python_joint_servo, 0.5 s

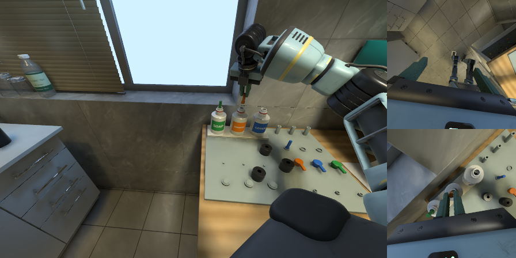R joints 141 63 -91 83 -108 105 -98, 559 -534 233, 15 -37 -92, -93 -38 0, 11. L joints 15 136 53 112 141 -95 53, 362 236 351, 0 0 -100, 0 -100 0, 110. Torso joints 339. Base. Head -33 36. Camera 209 -47 455, 68 -44 -59, -54 -84 0
right.servo_j([2.465, 1.098, -1.593, 1.451, -1.876, 1.837, -1.712])
right.gripper.move(0.011)
left.servo_j([0.267, 2.366, 0.932, 1.962, 2.461, -1.652, 0.928])
left.gripper.move(0.110)
torso.move(0.339)
base.move(0.000, 0.000, 0.000)
head.move(-0.574, 0.637)

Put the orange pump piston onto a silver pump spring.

right.servo_j([2.418, 1.120, -1.602, 1.487, -1.891, 1.795, -1.685])
right.gripper.move(0.008)
left.servo_j([0.268, 2.365, 0.932, 1.963, 2.461, -1.652, 0.928])
